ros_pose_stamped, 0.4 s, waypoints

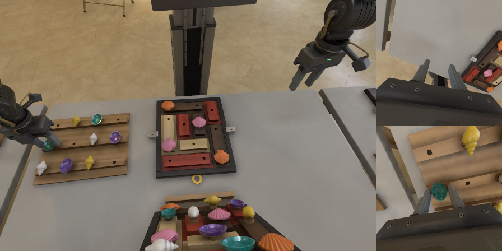R 426 -575 825, 0 0 -100, 3 100 0, 43. L 430 240 981, 0 0 -100, 17 -99 0, 47. Camera 790 -165 1393, -54 9 -84, 15 99 1
right_pose: {position: {x: 0.4256, y: -0.5750, z: 0.8250}, orientation: {x: -0.014, y: -1.000, z: 0.002, w: 0.001}}
right_gripper: {position: 0.0434}
left_pose: {position: {x: 0.4300, y: 0.2397, z: 0.9805}, orientation: {x: 0.996, y: 0.086, z: 0.000, w: 0.001}}
left_gripper: {position: 0.0474}

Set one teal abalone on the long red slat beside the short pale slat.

right_pose: {position: {x: 0.4257, y: -0.5752, z: 0.8207}, orientation: {x: -0.014, y: -1.000, z: 0.000, w: 0.000}}
right_gripper: {position: 0.0304}
left_pose: {position: {x: 0.4297, y: 0.2401, z: 0.9805}, orientation: {x: 0.996, y: 0.086, z: 0.000, w: 0.001}}
